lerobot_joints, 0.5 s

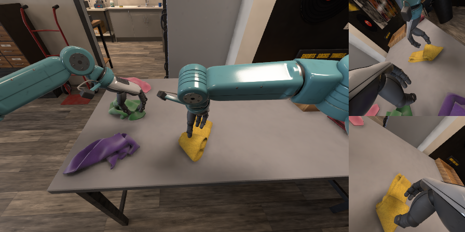R joints 111 19 -99 102 74 -96 116, 512 -73 915, -17 8 -98, 81 -56 -18, 55, tips 15 12 125, 21 82 125, 4 82 125. L joints 93 43 -72 92 94 -66 -17, 571 147 953, 0 0 -100, -46 89 0, 26, tips 15 -26 124, 21 -67 125, 4 -67 125. Torso joints 221. Base. Head 0 43. Camera 187 0 1280, 73 0 -68, 0 -100 0
{"right_j1.pos": 110.9, "right_j2.pos": 18.7, "right_j3.pos": -99.2, "right_j4.pos": 101.8, "right_j5.pos": 74.3, "right_j6.pos": -95.8, "right_j7.pos": 116.4, "right_grip.pos": 57, "right_thumb_x.pos": 14.9, "right_thumb_y.pos": 12.0, "right_thumb_z.pos": 124.6, "right_index_x.pos": 21.1, "right_index_y.pos": 81.7, "right_index_z.pos": 125.5, "right_middle_x.pos": 3.8, "right_middle_y.pos": 82.0, "right_middle_z.pos": 125.4, "left_j1.pos": 93.5, "left_j2.pos": 43.2, "left_j3.pos": -72.4, "left_j4.pos": 91.7, "left_j5.pos": 94.4, "left_j6.pos": -66.5, "left_j7.pos": -16.8, "left_grip.pos": 27, "left_thumb_x.pos": 15.0, "left_thumb_y.pos": -26.4, "left_thumb_z.pos": 123.9, "left_index_x.pos": 21.3, "left_index_y.pos": -67.4, "left_index_z.pos": 125.3, "left_middle_x.pos": 3.9, "left_middle_y.pos": -67.5, "left_middle_z.pos": 125.1, "t1.pos": 221.3, "forward.pos": 0.0, "left.pos": 0.0, "turn_left.pos": 0.0, "pan.pos": 0.0, "tilt.pos": 42.9}

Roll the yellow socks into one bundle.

{"right_j1.pos": 115.3, "right_j2.pos": 7.6, "right_j3.pos": -107.4, "right_j4.pos": 107.0, "right_j5.pos": 71.6, "right_j6.pos": -104.9, "right_j7.pos": 138.4, "right_grip.pos": 57, "right_thumb_x.pos": 14.9, "right_thumb_y.pos": 11.8, "right_thumb_z.pos": 124.6, "right_index_x.pos": 21.0, "right_index_y.pos": 81.9, "right_index_z.pos": 125.5, "right_middle_x.pos": 3.8, "right_middle_y.pos": 82.1, "right_middle_z.pos": 125.4, "left_j1.pos": 93.6, "left_j2.pos": 43.2, "left_j3.pos": -72.3, "left_j4.pos": 91.8, "left_j5.pos": 94.4, "left_j6.pos": -66.5, "left_j7.pos": -16.7, "left_grip.pos": 27, "left_thumb_x.pos": 15.1, "left_thumb_y.pos": -27.0, "left_thumb_z.pos": 123.9, "left_index_x.pos": 21.4, "left_index_y.pos": -67.6, "left_index_z.pos": 125.3, "left_middle_x.pos": 3.9, "left_middle_y.pos": -67.6, "left_middle_z.pos": 125.1, "t1.pos": 220.8, "forward.pos": 0.1, "left.pos": 0.0, "turn_left.pos": 0.0, "pan.pos": 0.0, "tilt.pos": 42.9}
